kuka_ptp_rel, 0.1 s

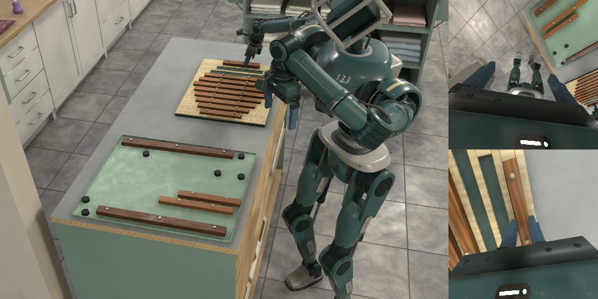R joints 102 136 -118 64 95 -49 -31, -45 -788 40, 16 -30 -94, -67 -73 12, 25. L joints 115 31 -74 94 -64 115 -108, 398 123 446, 0 0 -100, 0 -100 0, 110. Torso joints 482. Base. Camera 1110 1103 1297, -37 -68 -63, -87 49 -1

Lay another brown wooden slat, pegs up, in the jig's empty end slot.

R: PTP_REL {A1 -0.30, A2 0.22, A3 -0.16, A4 0.93, A5 -0.32, A6 0.33, A7 0.82}
R: GRIP(0.3)
L: PTP_REL {A1 -0.02, A2 -0.04, A3 -0.02, A4 -0.07, A5 -0.03, A6 0.00, A7 -0.04}
